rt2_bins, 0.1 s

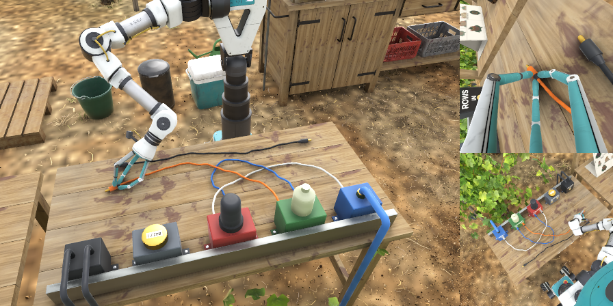R 500 -574 773, 25 -70 -67, -22 63 -75, 11, tips 0 -16 199, 10 4 199, -9 3 199. Base. Camera 1381 -362 1705, -70 16 -69, 24 97 -1

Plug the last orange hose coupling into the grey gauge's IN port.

0 128 128 132 128 128 128 255 128 128 128 128 128 128 128 128 128 128 128 128
